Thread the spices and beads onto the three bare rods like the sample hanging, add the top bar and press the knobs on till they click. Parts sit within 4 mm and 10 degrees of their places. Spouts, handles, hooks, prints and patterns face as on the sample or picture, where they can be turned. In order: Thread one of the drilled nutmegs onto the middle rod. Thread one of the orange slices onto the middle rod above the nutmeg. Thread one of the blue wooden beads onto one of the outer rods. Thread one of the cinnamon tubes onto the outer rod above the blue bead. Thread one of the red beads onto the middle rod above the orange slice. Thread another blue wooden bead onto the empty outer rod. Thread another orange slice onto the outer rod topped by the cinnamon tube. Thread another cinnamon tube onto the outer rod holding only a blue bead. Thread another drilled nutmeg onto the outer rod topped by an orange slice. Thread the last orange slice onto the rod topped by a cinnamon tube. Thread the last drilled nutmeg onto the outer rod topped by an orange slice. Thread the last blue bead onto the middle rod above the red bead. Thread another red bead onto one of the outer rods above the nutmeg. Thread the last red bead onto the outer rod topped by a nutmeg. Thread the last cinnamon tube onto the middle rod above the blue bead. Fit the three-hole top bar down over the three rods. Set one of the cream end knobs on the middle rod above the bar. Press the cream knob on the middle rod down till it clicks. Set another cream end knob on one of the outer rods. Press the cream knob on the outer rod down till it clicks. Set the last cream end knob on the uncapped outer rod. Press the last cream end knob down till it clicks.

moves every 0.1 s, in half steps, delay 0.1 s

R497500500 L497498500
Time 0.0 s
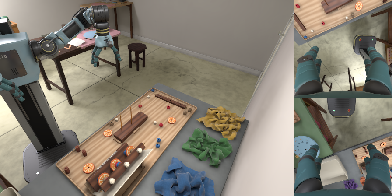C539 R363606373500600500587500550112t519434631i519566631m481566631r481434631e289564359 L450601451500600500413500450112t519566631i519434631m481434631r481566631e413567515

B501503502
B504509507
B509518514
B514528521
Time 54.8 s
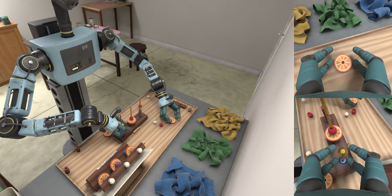C539 R472667394556575536553500415030t519477631i519523631m481518629r481480629e366634366 L541675419542562433415500447043t519529631i519470631m481467631r481533631e492638528

R452486468500498500500m500504502 Lt500495500i500505500m500505500r500495500
R431482452500494500500m500504502 Lt500495500i500505500m500505500r500495500
R412480437500490500500 Lt500495500i500505500m500505500r500495500
R404478425500488500500 Lt500495500i500505500m500501500r500499500
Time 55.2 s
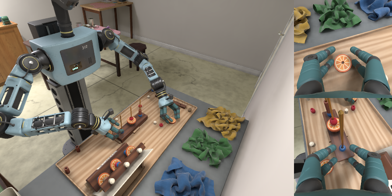C539 R461664386555575537556500417030t519477631i519523631m481522630r481477631e354628364 L540675419542562433415500447031t519523631i519476631m481469632r481531632e492638528

R400478420500486500500 Lt500495500i500505500
R403478417500482500500 Lt500495500i500505500r500500499
R402480414500480500500 Lt500495500i500505500
R404484412499478502500 L499502502500498500500t500495500i500505500
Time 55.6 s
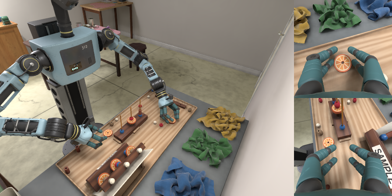C539 R443660370551575542564500423030t519477631i519523631m481523631r481477631e340615363 L540675419542562433415500447020t519517631i519481631m481469632r481531631e492638528

R404488412499478502500 Lt500495500i500504500
R406492412500476500500 Lt500495500i500504500
R413498417502476501500 Lt500495500i500504500r500500501
R422506424502478501500 Lt500495500i500504500
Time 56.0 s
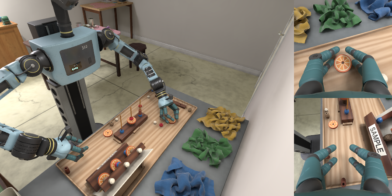C539 R426659354545575549574499433030t519477631i519523631m481523631r481477631e335608364 L540675419543561434416500446009t519511631i519486631m481469632r481531631e491638528

R442514445500484503500 Lt500495500i500504500
R460520464499488502500 Lt500495500i500504500
R479518481 Lt500496500i500504501
R491514493 L499502502500498500500i500504501
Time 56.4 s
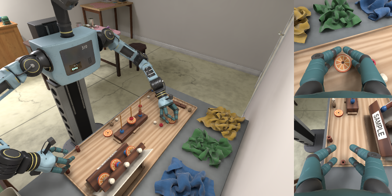C539 R418661346541575553579500439030t519477631i519523631m481523631r481477631e336610364 L540675419542562434416500446000t519506631i519490631m481469632r481531631e491638528

Li500505500
L499500502t500498499i500503498m500504499r500497499
L499490502t500494497i500508496m500509498r500491498
L499474502t500496498i500505497m500507499r500494499
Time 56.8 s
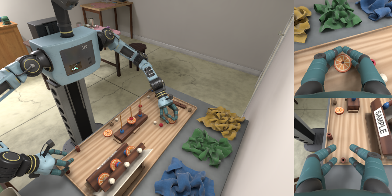C539 R418663345540575553580500440030t519477631i519523631m481523631r481477631e336611364 L540675419543562434416500446000t519505631i519492631m481469631r481530631e491638528

L493444502500502500500
L485418503500506500500i500504498m500505499
L472398504500512500500e522462514
L456390504500518500500e522458517
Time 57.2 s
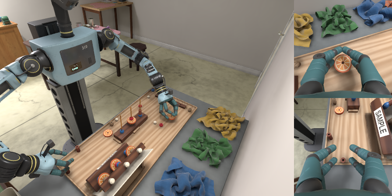C539 R418662345540575553580500440030t519477631i519523631m481523631r481477631e336610364 L538662419541562433414500448000t519504631i519492631m481470631r481530631e494634530

L439394503500524500500i500504498e521460519
L425400505499528502500e516464518
L412410505499528502500t500498499
L402420505499528502500
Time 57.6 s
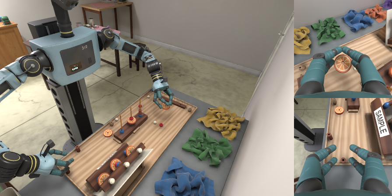C539 R418662345540575553580500440030t519477631i519523631m481523631r481477631e336610364 L525643419530562427407500462000t519504631i519491631m481470631r481530631e497627533

L394434506500526500500
L389444505500522500500
L391460506500516500500
L401478507499512502500
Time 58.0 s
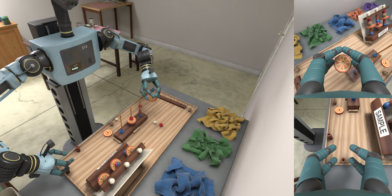C539 R418663345540575553580500440030t519477631i519523631m481523631r481477631e336610364 L505633420520561424403501475000t519504631i519492631m481470631r481530631e498625534

L425496505
L449508504
L470512502502502501500
L486510502i500503498
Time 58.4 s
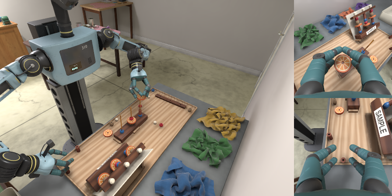C539 R418663345540575553580500440030t519477631i519523631m481523631r481477631e336610364 L494633420518561423403500478000t519504631i519492631m481470631r481530631e497627533

L496506502
hold
hold
hold
hold
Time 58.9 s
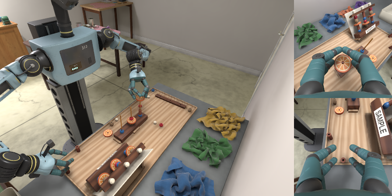C539 R418663345540575553580500440030t519477631i519523631m481523631r481477631e336610364 L494634420517562423402500478000t519504631i519491631m481470631r481530631e497627533

Li500504499
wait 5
R499510504t500502500i500498500m500499500r500501500 L499502502t500500499i500502499r500495499
R499522504t500505499i500492498m500493499r500507499 L500506500t500510501i500493501m500503500r500497500e502496501
R499532504t500502500i500497500m500498500r500502500 L500510500t500522501i500482501m500501500r500499500
R500536503t500506498i500491497m500492498r500508498 L499516502t500525500i500478500m500501500r500501500
R500532503t500500501i500501501m500501501r500499501 L499528502i500483500m500501500r500499500
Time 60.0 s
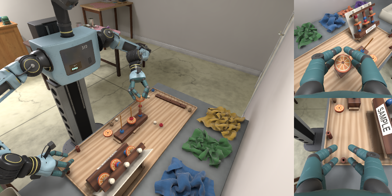C539 R418667345540575553580500440023t519480631i519519630m481519630r481481630e337613364 L494635420517562423402500478019t519518632i519482632m481469631r481530631e497627533

R500526503m500501501 L500538503r500499500
R500516503t500498501 L499544504t500502500
R500510503 L499546504i500499500
L498548503
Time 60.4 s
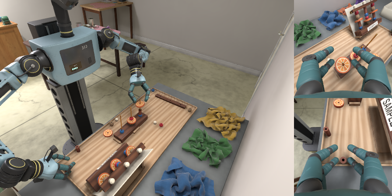C539 R418672345540575553580500440023t519480631i519519631m481519631r481480631e338615364 L494643420517562423402500478045t519531631i519470631m481470631r481530631e495630535

L499548502
L500544503
L500538503
L499528504
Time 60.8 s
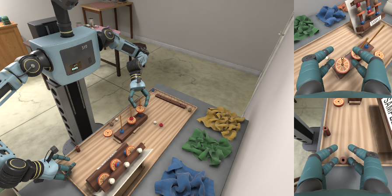C539 R418672345540575553580500440023t519480631i519519631m481520631r481480631e338615364 L494651420517562423402500478044t519530631i519470631m481470631r481530631e493633537

L498516503
L499508502
hold
hold
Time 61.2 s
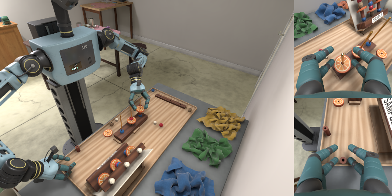C539 R418672345540575553580500440023t519480631i519519631m481520631r481480631e338615364 L494654420517562423402500478044t519530631i519470631m481470631r481530631e492633537

hold
L500498503
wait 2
Lr500499499
L502498504
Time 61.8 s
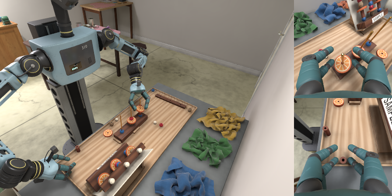C539 R418672345540575553580500440023t519480631i519519631m481520631r481480631e338615364 L494654420517562423402500478044t519530631i519470631m481470631r481531631e492633537

hold
hold
Lr500498500
hold
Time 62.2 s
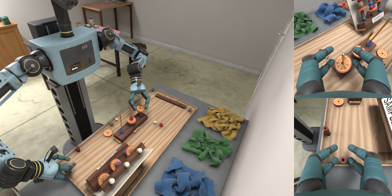C539 R418672345540575553580500440023t519480631i519519631m481520631r481480631e338615364 L494654420517562423402500478044t519530631i519470631m481470631r481531631e492633537

Lr500497500
Rt500505500i500494500m500495500r500506500 Lt500506500i500494500m500493500r500504500
Lr500506500
Rt500505500m500495500 Li500494500m500494500r500506500
Rt500503499i500496499m500496499r500504499 L499496502
R499498502t500503499i500495498m500495498r500506498 L498494509t500501500r500501500
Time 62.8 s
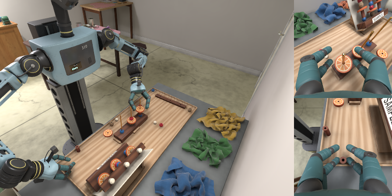C539 R418672345540575553580500440013t519485631i519514631m481516631r481485632e338615364 L494654420517562423402500478055t519536631i519465631m481464631r481536631e492633537

Rt500501500i500499500m500498500r500502500 L497492520
Rm500498500r500502500 L501490541
Ri500502501 L512488565
R501492506m500497499 L537488582e495430588
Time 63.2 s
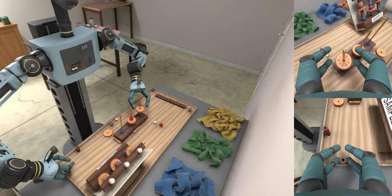C539 R418672345540575553580500440010t519487631i519513631m481516631r481485632e338615364 L494653425517562423402500478056t519536631i519464631m481464631r481537631e492630544

R502484507r500503499 L564492588500498500500
R515468517m500496499 L587496580502494501500
R532454530 L602502567504490501500
R553440546m500496499r500504498 L613508553506488502500
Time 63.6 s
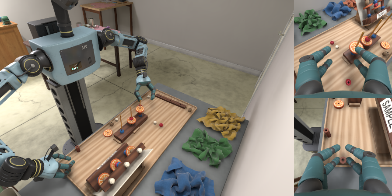C539 R419668347540575553580500440011t519486631i519513631m481515631r481485632e338613364 L506652440519562424403500476056t519536631i519464631m481464631r481537631e490615559

R567432560m500496499 L619510542506484502500
R577428570m500495499e529508489 L622512532506482502500
R579428574 L621514523509478502500
R581430575r500504499 L621518513510476503500
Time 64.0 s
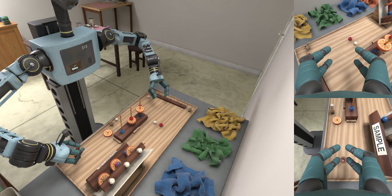C539 R432656358540575552580500440011t519486631i519513631m481515632r481485631e342615362 L529654447525566429406499467056t519536631i519464631m481464631r481537631e491614558

R583432575r500505499 L620520505510472503500
R585434576 L621524495510472503500
R584436578m500495498 L618526485512472504500e529532417
R584436578 L610528476510474503500e530526407
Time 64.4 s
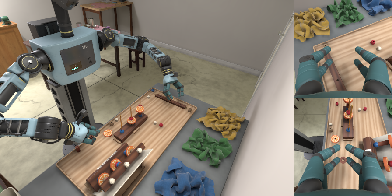C539 R448644372539575552580500440011t519486631i519513631m481515632r481485632e355619360 L552658448533571438412499452057t519536631i519464631m481464631r481537631e495621546

R585440579m500494498r500506498 L596526468509476502500
R582446577501502498500 L574524466507482501500
R576454572 L550520468
R565466560m500494498 L528514474503494500500
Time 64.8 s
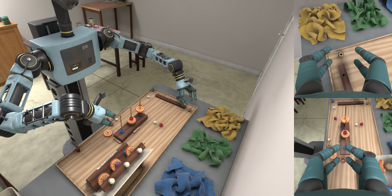C539 R463634386540575552579500439011t519486631i519513631m481514632r481485632e372621360 L569663443539574446419499441057t519536631i519464631m481464631r481537631e499624531

R549482548r500507498 L512508481
R529494531r500507497 L503502490
R513502515
R504504505r500507497 L497498498
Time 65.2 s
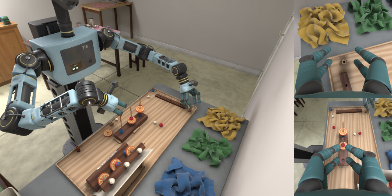C539 R472631394540575552579500439011t519486631i519513631m481514632r481486631e380621361 L572665440540575447420500440057t519536631i519464631m481464631r481537631e500624527

Rm500493497
hold
Rr500508497
hold
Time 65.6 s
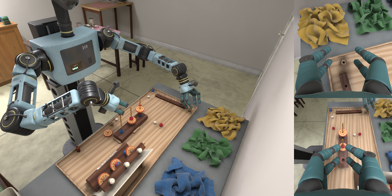C539 R472631394540575553579500439011t519486631i519513631m481514631r481486631e380621362 L572665440540575447420500440057t519536631i519464631m481464631r481537631e500624527

hold
hold
Rm500492497r500508498
L496498499
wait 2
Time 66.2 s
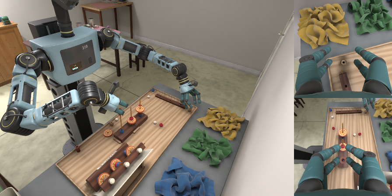C539 R472631394540575553579500439011t519486631i519513631m481514631r481486631e380621362 L572665439540575447420500440057t519536631i519464631m481464631r481537631e500624527

Rr500509497
hold
Rm500491497
L497500500t500494500i500506500m500506500r500494500
R497502500 L497508500t500488500i500512500m500512500r500488500
R496506502 L497520500t500488500i500512500m500512500r500488500
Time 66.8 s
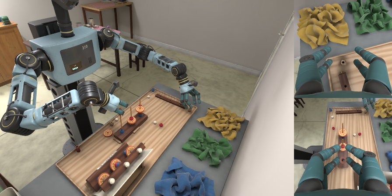C539 R472631394540575553579500439011t519486631i519513631m481514631r481486632e380622362 L572665439540575447420500440048t519531631i519467631m481468631r481533631e500624527

R496512502r500509496 L497530500t500498499i500504499m500504499r500496499
R499516502 L497536500t500496499i500506499m500506499r500494499
R499526502 L497532500t500498500i500503500m500503500r500498500
R497538500m500490497 L497526500t500495499i500506499m500506499r500495499
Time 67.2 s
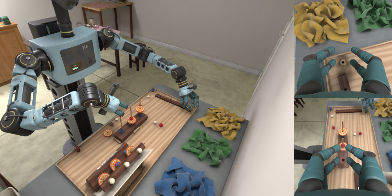C539 R472634395540575553579500439011t519486631i519513631m481514631r481486631e379623362 L572671439540575447420500440033t519525630i519475631m481476631r481525630e499626526

R497550500 L497518500t500497500
R497556500r500509497 L497510500t500499500m500502500r500498500
R497560500 Lt500501501i500498501m500498501r500500501
R497562500 L499500502r500501501
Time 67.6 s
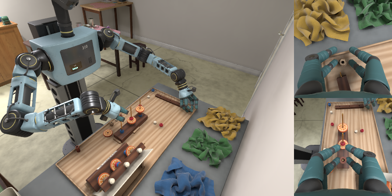C539 R472644395540575553579500439011t519486631i519513631m481514632r481486631e377626363 L572674439540575447420500440028t519523631i519479630m481478631r481523630e498627525

R497562500m500490496
R497562500r500510496e491514505
R497554500
R497542500m500490496
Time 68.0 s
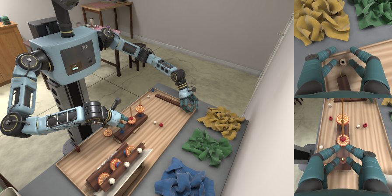C539 R472656394540575553579500439011t519486631i519513631m481514631r481486631e375630364 L572674439540575447420500440031t519524631i519476631m481477631r481523631e498627525

R499528502
R499516502
Rr500511496
R497502500m500489496
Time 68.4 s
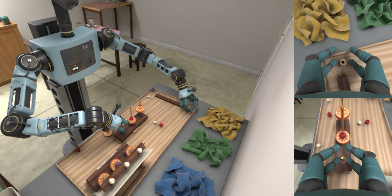C539 R472660395540575553579500439011t519486631i519513631m481514631r481486631e374631365 L572674439540575447420500440031t519524631i519476631m481477631r481523631e498627525

hold
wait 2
Rt500488500i500512500m500502497r500498498 L497498500t500495500i500506500m500505500r500496500
Rt500476500i500524500m500517498r500483499 L497498500500502500500
R499496502t500468500i500532500m500532498r500468499 Lt500495500m500506500r500496500
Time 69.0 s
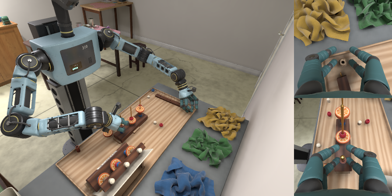C539 R472660395540575553579500439039t519472632i519526632m481521630r481479630e374631365 L572674439540575447420500440023t519520631i519481631m481480631r481520631e498627525

R497492500m500533499r500468499 Lt500499500i500501500m500501500r500498500
R494486501500502500500m500522500r500478500 Lt500496499i500506498m500506498r500495499
R488478496500506500500m500510500r500490500 Lt500497499
R476468492500514500500m500503502r500497501 L496498502500498500500t500497499r500495499
